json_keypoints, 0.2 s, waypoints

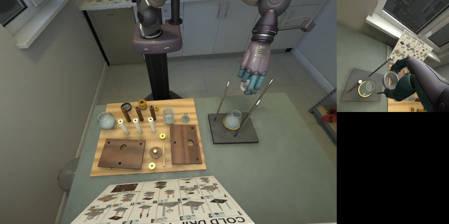R 589 368 273, 1 -1 -100, 93 -36 1, 45, tips 15 15 124, 24 75 125, 6 76 125, -10 42 57, -22 41 51. Base. Camera 955 91 662, -58 -2 -82, 4 100 -5
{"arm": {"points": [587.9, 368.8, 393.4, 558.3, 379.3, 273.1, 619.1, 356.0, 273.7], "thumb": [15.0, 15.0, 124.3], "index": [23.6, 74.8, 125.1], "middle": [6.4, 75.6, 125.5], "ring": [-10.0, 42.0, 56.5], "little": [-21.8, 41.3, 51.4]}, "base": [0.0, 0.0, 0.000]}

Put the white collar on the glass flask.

{"arm": {"points": [591.9, 377.7, 328.2, 569.5, 387.4, 207.9, 616.1, 366.6, 208.4], "thumb": [16.2, 32.3, 122.0], "index": [22.6, 66.5, 124.1], "middle": [6.3, 67.4, 123.7], "ring": [-10.5, 41.5, 57.1], "little": [-21.4, 41.3, 51.2]}, "base": [-0.3, -0.3, -0.001]}
